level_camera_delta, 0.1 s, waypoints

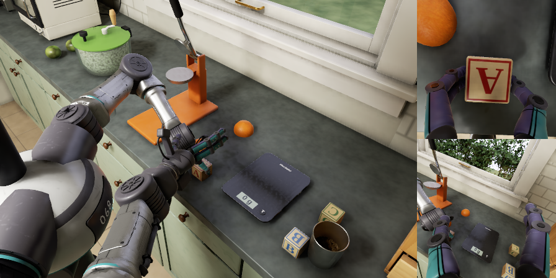R -18 394 445, 45 7 89, 83 -39 -39, 83, tips 0 -50 96, 8 49 97, -8 49 97. L -24 716 674, 29 92 27, 68 0 -73, 44, tips 0 29 96, 8 -26 97, -8 -26 97. Camera 748, 0 67 75, 100 0 0

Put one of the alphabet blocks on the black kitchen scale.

R500500501 L500500501500500499482t500480495i500518496m500518496
